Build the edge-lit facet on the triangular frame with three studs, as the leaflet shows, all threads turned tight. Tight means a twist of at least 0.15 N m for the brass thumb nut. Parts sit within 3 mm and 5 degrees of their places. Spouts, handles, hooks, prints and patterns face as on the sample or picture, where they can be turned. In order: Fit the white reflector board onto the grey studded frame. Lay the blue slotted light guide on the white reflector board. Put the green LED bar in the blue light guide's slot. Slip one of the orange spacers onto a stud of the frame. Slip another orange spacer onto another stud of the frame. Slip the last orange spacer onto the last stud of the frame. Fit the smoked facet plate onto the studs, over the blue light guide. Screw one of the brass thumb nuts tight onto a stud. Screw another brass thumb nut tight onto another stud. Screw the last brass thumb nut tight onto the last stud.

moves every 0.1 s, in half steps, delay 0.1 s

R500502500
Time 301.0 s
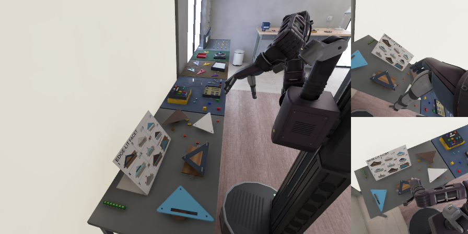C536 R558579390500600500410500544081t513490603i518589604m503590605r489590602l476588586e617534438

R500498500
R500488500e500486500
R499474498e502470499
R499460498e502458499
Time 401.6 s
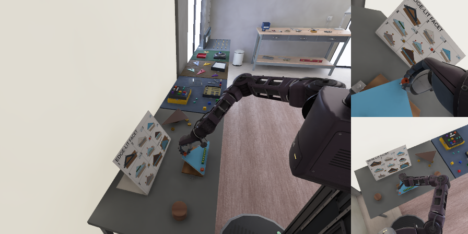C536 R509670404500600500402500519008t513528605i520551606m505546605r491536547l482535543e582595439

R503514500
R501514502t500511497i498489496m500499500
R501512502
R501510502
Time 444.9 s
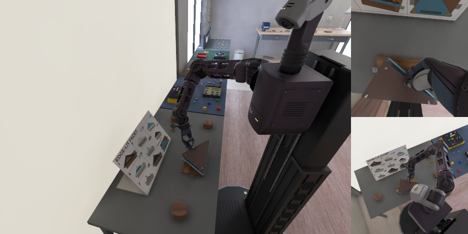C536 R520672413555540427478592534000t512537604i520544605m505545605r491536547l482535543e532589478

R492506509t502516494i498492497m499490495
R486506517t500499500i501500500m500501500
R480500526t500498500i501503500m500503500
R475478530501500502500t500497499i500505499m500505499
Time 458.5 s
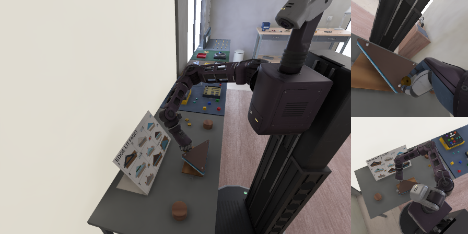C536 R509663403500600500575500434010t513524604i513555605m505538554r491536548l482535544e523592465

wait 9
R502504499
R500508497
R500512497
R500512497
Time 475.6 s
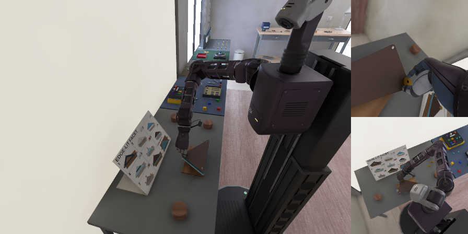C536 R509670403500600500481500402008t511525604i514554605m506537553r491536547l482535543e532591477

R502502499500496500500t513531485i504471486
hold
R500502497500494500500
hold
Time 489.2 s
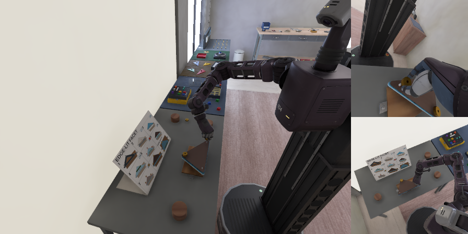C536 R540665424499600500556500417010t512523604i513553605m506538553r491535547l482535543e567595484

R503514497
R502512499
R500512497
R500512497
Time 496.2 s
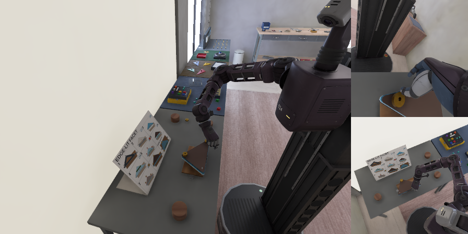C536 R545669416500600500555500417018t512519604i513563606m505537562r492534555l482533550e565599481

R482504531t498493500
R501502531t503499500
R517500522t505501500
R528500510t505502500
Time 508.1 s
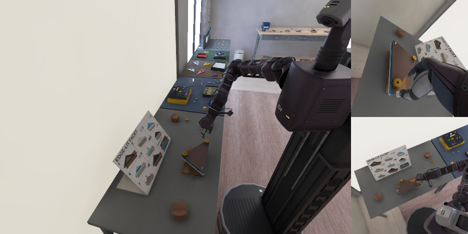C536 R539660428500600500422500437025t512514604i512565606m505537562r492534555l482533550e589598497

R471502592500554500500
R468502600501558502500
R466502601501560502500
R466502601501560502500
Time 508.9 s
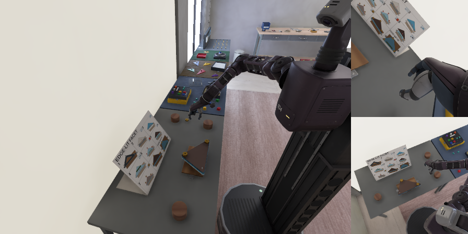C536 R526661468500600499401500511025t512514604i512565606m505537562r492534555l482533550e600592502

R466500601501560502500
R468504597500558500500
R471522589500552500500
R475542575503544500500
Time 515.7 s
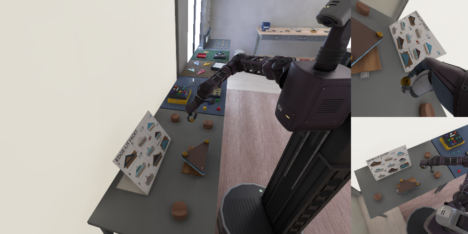C536 R521657454500600501410500456010t513523604i513553605m506538552r491535547l482535543e593591501

R508502427500446500500t501511497i501490497
R509502428500446500500t501507499i501494499
R508502430500444500500t500506499m500500501
R508500430500444500500t500508498i501492497
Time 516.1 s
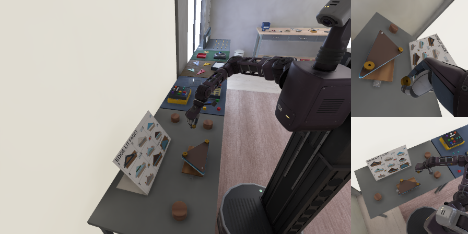C536 R523657440500600500433500425010t513523604i513554605m506538552r492536547l482535543e586593498

R506500428500444500500t501510498i502490497
R506500428500446500500t501511497i502489496
R508502430500446500500t501507498i501494498
R509502428500446500500t500506499i500494499r500500501
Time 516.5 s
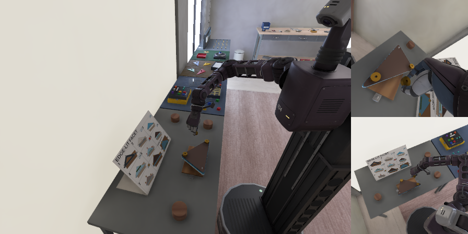C536 R524657426500600500467500406010t513523604i513554605m506538553r492536547l482535543e577596491

R509500428500446500500m500500501l500500501
R508500430500446500500e447508448
R508500430500444500500e443504441
R509502428500446500500
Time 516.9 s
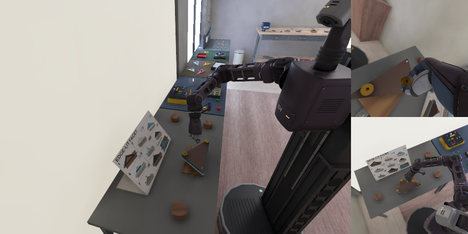C536 R526657412500600500505500400011t513523605i513555606m506538554r492536548l482535543e566600481

R508500427501446502500
R508502430501446502500t501507498i501493498
R508500430500446500500t501506498
R509500428500446500500t501507498i502492498e453490416
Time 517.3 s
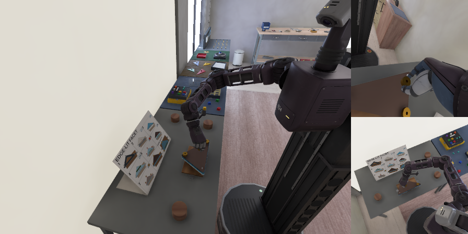C536 R527657397500600500542500409010t513523605i513555606m506538554r492536548l482535544e555602467

R509506434500450500500t501509497i502491497e456478416
R507520444500458500500t501511497i502489496m500500499r500500499l500500499e467482423
R505530461498470501500t500512497i501488496e479494439
R504532480t501513496i502487496e488500465
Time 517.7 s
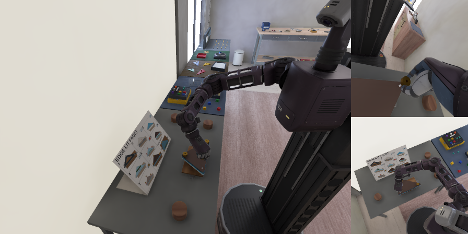C536 R528658384500600500571500429010t513523604i513554605m506538554r492536548l482535544e547600450

R502524493501496502500t501512497i502489497e497498487
R502512499t501507498i501493498e497496497
Rt501505499i500495499
Rm500500501r500500501l501500501
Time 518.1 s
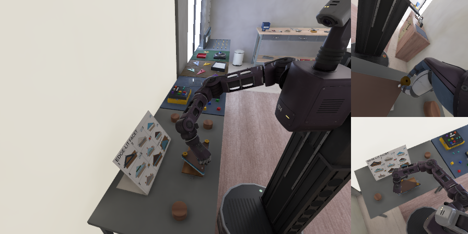C536 R528663382500600500575500434010t513524604i514554605m506538553r492536547l481535543e546600445

hold
Rt500507499i500493498
R502502499
hold
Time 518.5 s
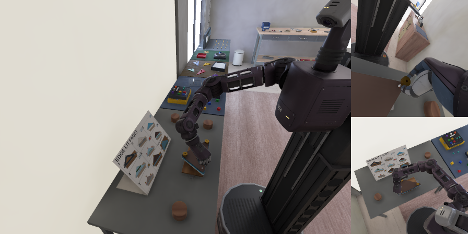C536 R528663382500600500575500434010t513523604i513554605m506538554r492536548l482535544e546600445

hold
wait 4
R502502499
R500506497
R500510497
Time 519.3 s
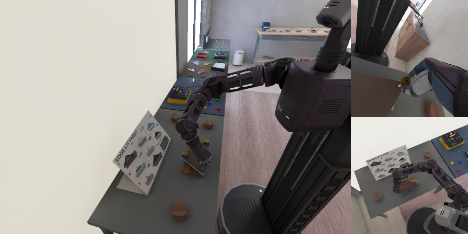C536 R528663382500600500575500434010t513523605i513554605m506538554r492536548l482535544e546600445

R500510494
R500512494
R500512494
R499512496
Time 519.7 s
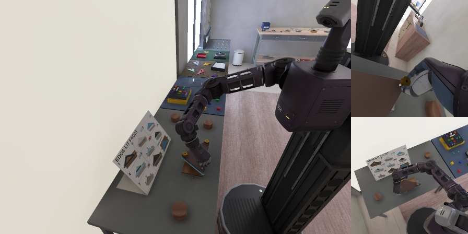C536 R528665381500600500575500434010t513523605i513554605m506538554r492536548l482535544e546601444

R500512497
R500512497
R502512499
R502512499
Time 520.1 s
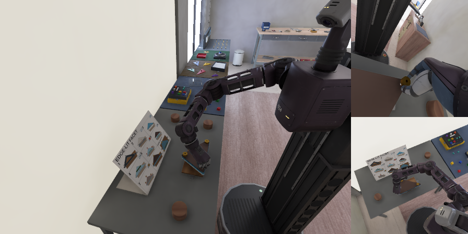C536 R528667381500600500575500434010t513523605i513554605m506538554r492536548l482535544e546603443

R502512499
R502512499
R502512499
Ri501493498m500500501
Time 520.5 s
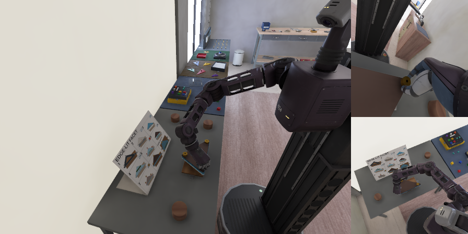C536 R528669381500600500575500434010t512523605i513554605m506538554r492536548l482535544e547604442

R502508499t501508498i501492498
R502500499t502510497i502490497m500500499
Rr500500499
Rl500500499
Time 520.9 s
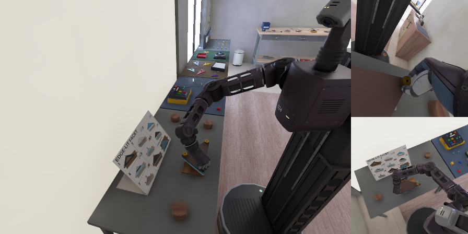C536 R528670381500600500575500434009t512524604i513554605m506538554r492536548l482535544e547604442

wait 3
R503500500t501506499i501494499
R506500500t500501500i500499500
R508498501t500498500i500502500
R511498501t500497500i500504500
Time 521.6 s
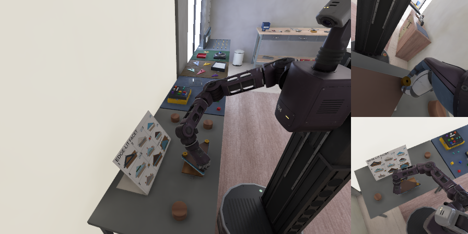C536 R528670381500600500575500434011t511522605i513554605m506538553r492536547l482535543e547604442

R521498503t501495500i500507500m500500501r500500501l500500501
R533500501t502495500m500499505r500498503l500499503
R538500488t503497499i500504500m500500505r500498505
R534502475i500502500m500500505r500500504l500499504
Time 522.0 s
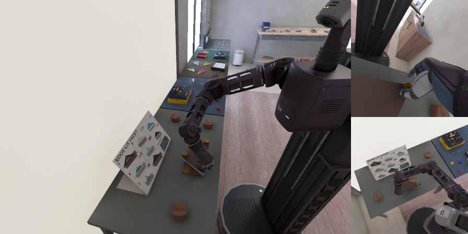C536 R533669381499600500575500434023t512513605i513561605m506537556r492535549l482534545e547604446

R522502465t501504499m500500505r500500502
R505502461t499507500r500500502l500500502
R485500468t496508500l500500501
R470502478t492506500r500500502l500500501
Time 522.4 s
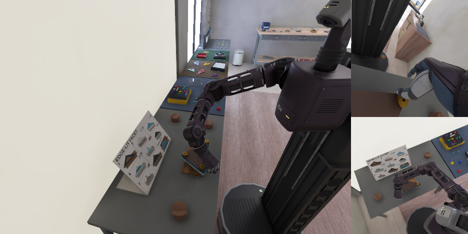C536 R536669376500600500575500434022t521515604i513562605m506537562r492534553l482533548e547605443

R463504500500500500500t490501500l500500501
R466504519t491497500r500500502l501499502
R479504531t494492501e498488515
R493504535t498489502
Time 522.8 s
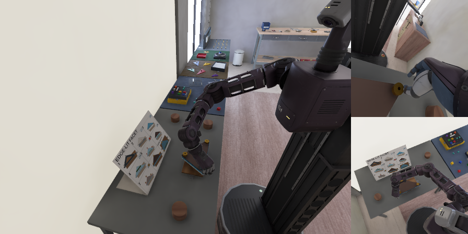C536 R530669376500600500575500434012t509525603i513562605m506537562r492534555l482533550e547605440

R514504528t502489502
R529502518t507492501
R536502498t509497501
R532502482t510502501
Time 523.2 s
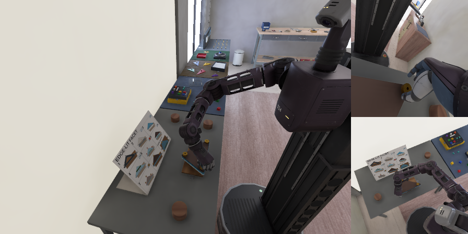C536 R533669381500600500575500434029t507508604i513562605m506537562r492534556l482532550e547604445

R521502469t507507500
R505502464t503511500
R487502467t498512500
R473502478t495511500
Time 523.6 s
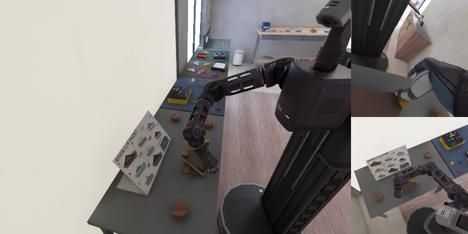C536 R536669376500600501575500434026t523511605i513562605m506537562r492534556l482532550e547605443

R465502496t490506500
R463504516t489499500
R475504530t489493500
R492506536t492487502
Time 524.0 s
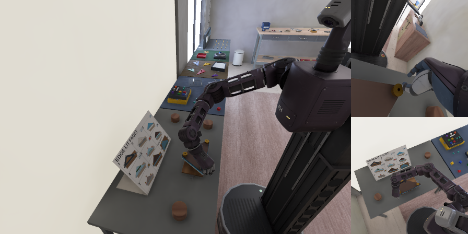C536 R531669376500600500575500434006t513531602i513562605m506537562r492534556l482532550e547605440

R511506533t497482503e503490534
R524506524t503479504
R531506508t510478504
R532508494t515480504
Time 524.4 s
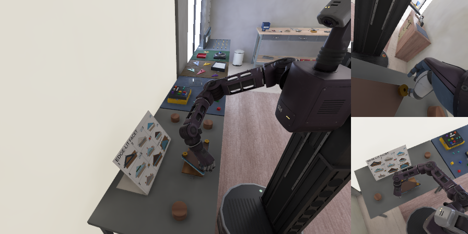C536 R533668379499600499575500434015t496522601i513562605m506537562r492534556l482532550e547604444

R521510482t521485503
R506510476t525492503
R489510481t526499502
R478512493t526505501
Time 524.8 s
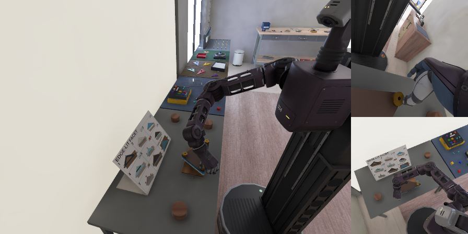C536 R535668375499600500576501435033t502504603i513562605m506537562r492534556l482532550e547604443

R473512508t523507501
R474510522t520507500
R488506535t517505500
R503504540t514505499
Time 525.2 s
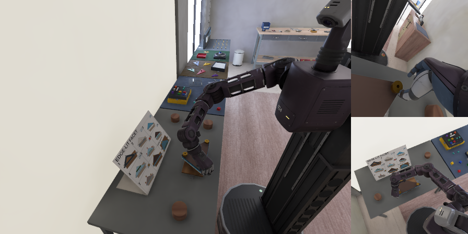C536 R529669376500600500576501435026t516511605i513562605m506537562r492534556l482532550e547605439

R519502528t510508499e505494536
R527502513t496504500e502490530
R532502494t489501501
R530502482t488499501
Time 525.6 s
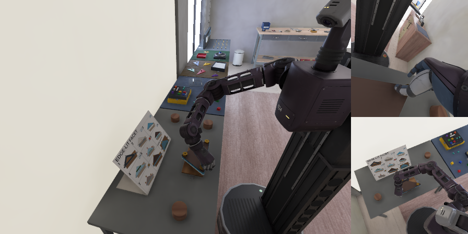C536 R533670381500600500575500434021t526516604i513562605m506537562r492534556l482532550e547604445

R518502484t490500500
Rt494500500
Rt495500500
R500502497t495500500
hold
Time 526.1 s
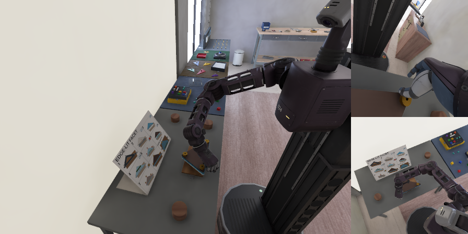C536 R537670379500600500575500434021t516516605i513562605m506537562r492534556l482532550e548605445

R499502490t494500499
R497502476t494499499
R489502470
R475502474t493498500
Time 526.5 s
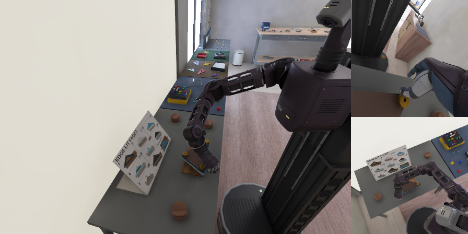C536 R537669376500600500575500434019t515518604i513562605m506537562r492534556l482532550e547605444

R467504492t493496500
R464504510t495494500
R474504525t498493501
R491504532t501492501
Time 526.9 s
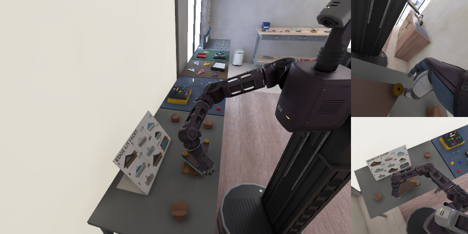C536 R530670376500600500575500434019t508518603i513562605m506537562r492534556l482532550e547605439

R509502529t503497501
R524502519t504500500
R532502504t504502500e501490523
R533502487t504504500
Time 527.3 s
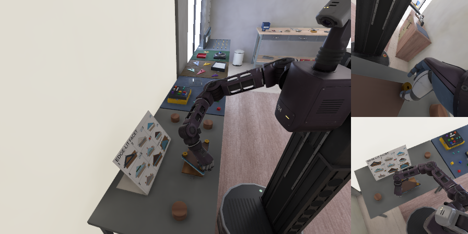C536 R532670381500600500575500434026t510511604i513562605m506537562r492534556l482532550e548605445

R526500472t503507500
R512500463t501509500
R495502464t498510499
R476502473t494508499
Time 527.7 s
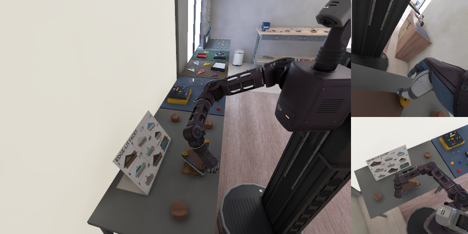C536 R536670377500600500575500434022t520515605i513562605m506537562r492534556l482532550e547605444

R467502489t492503500
R465504509t492498500
R474504525t494494501
R488504535t496490501
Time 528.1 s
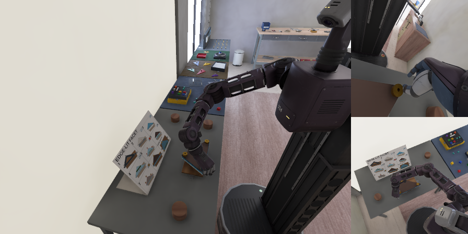C536 R531670375500600500575500434010t511527603i513562605m506537562r492534556l482532550e547605439

R505504533t500488502
R522504526t505489502
R533502508t509494501
R536502490t510499501e501492513
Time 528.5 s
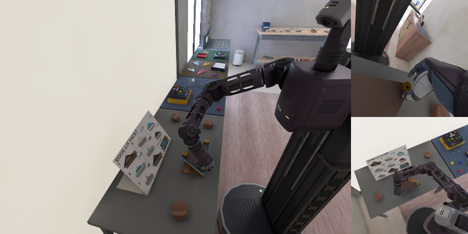C536 R532670381500600500575500434026t506511604i513562605m506537562r492534556l482532550e548605444

R527502473t508504500
R512502463t505508500
R495502464t501510500
R479500473t496511500
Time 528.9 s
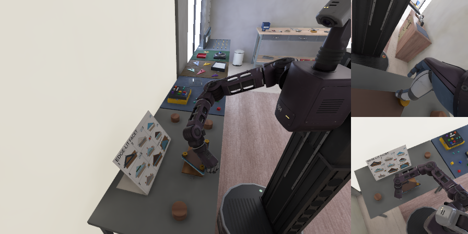C536 R536670377500600501575500434028t522509605i513562605m506537562r492534556l482532550e547605444

R468502488t491508500
R463502506t489502500
R469504522t489495501
R482506534t490488501
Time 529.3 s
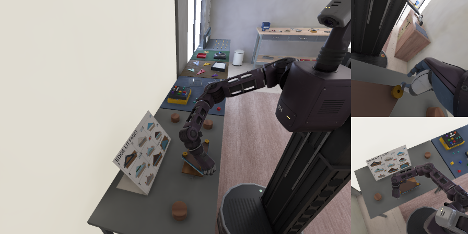C536 R532669375500600500575500434007t516530602i513562605m506537562r492534556l482532550e547605440

R501506534t494482503
R518506530t499477503
R524506527t504475504
R518506530t511474504
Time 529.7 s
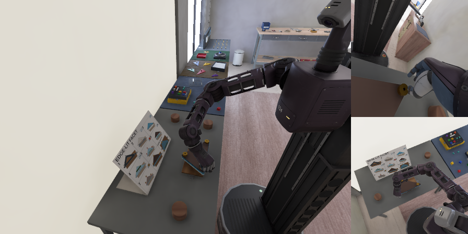C536 R533669379500600500576500435009t498528600i513562605m506537562r492534556l482532550e547605444

R500506527t517476504
R472512511t523483504e495494486
R462514496t521491502
R474504488t505508501
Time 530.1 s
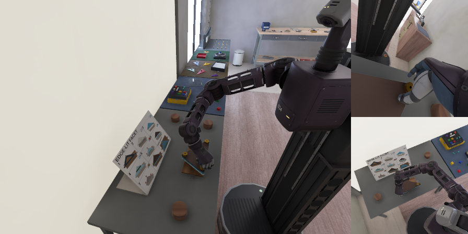C536 R530670383500600500575500434034t513503604i513562605m506537562r492534556l482532550e548605446

Rt498513500
R502500499t495512500
Rt497507499
Rt498503500
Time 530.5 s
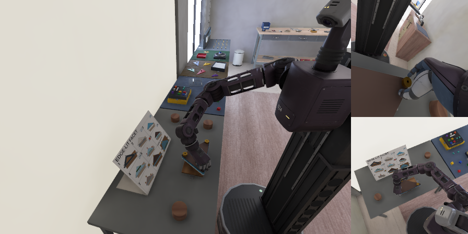C536 R528670382500600500575500434023t514514605i513562605m506537562r492534556l482532550e547605443

hold
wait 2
Rt500505500i500495500
hold
Rt500506500
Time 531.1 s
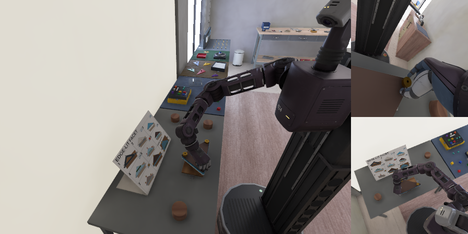C536 R528670382500600500575500434018t513518605i513560605m506537562r492534556l482532550e547605443

Rt500505500i500495500
Rt500505500
Rt500503500i500499500
Rt501512497i502489497r500500499l500501499
Rt502523491i503478491m500500497r500500497l500500498
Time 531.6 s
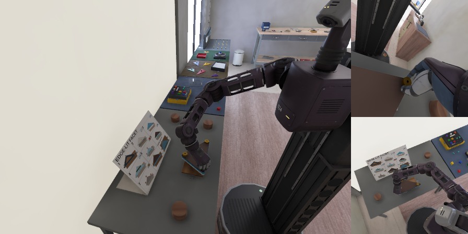C536 R528670382500600500575500434012t513523605i513557606m506537562r492534556l482532550e547605443

Rt503531485i505470485
R500500497500506500500t503530486l501500498
R502500496500514500500t503530486i506470486m500500497r500500498l501501498
R502500496500526500500r500500498
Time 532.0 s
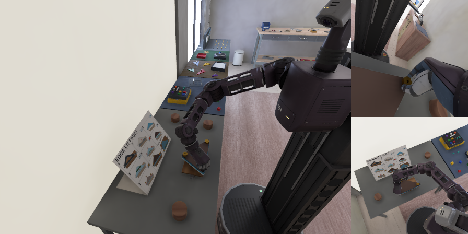C536 R528670382500600500573500432008t513525604i513554605m506537559r492534553l483533548e547605443

R500500497500534500500m500500497r500500498l500500498
R500500497500538500500
R500500497498540501500m500500498r500500498l500500498
R500500497498540501500e505490533
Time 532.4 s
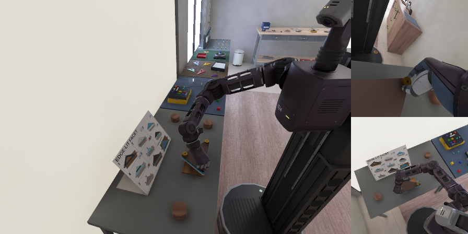C536 R528670381501600500555500417008t511525604i513553605m506537556r492534551l482533546e549605448

R500500497500540500500t506531486m500500498r500500498l500501498
R500500497501540502500
R500500497501540502500
R502500499500540500500t507531485i505472486m500501499r499501499l500501499
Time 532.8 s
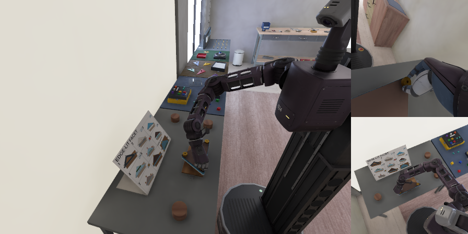C536 R528670381500600500530500404008t510525604i513553605m506537554r492534548l482534544e550604455

R502500499500538500500
R500500497500540500500e500478518
R500500497500540500500
R500500497500540500500t510531485r500501499
